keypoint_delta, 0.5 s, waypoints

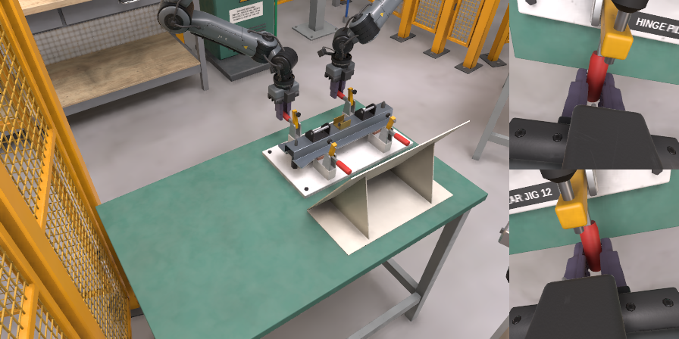R 78 887 1201, 0 100 0, -85 0 -52, 18. L 282 887 1327, 0 100 0, -85 0 -52, 18. Base. Camera 986, -2 69 72, 100 2 0

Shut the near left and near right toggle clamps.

R503478495492499496509499506 L502478495509499505491499494 B500500500
